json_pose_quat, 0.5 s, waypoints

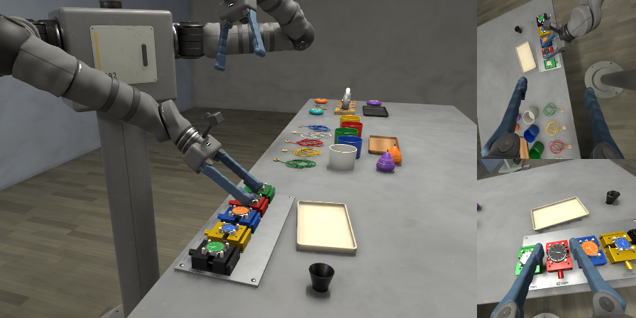R 573 92 53, 66 47 -59, 59 -81 0, 57. L 372 205 324, 37 -23 -90, -91 -27 -30, 124. Camera 1159 -356 388, -77 55 -33, 58 81 0
{"right": {"position": [0.573, 0.092, 0.053], "rotation": [0.140, -0.848, -0.274, -0.432], "gripper": 0.057}, "left": {"position": [0.372, 0.205, 0.324], "rotation": [0.024, -0.765, 0.604, -0.222], "gripper": 0.124}}

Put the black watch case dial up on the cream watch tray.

{"right": {"position": [0.573, 0.092, 0.052], "rotation": [0.140, -0.847, -0.275, -0.433], "gripper": 0.034}}
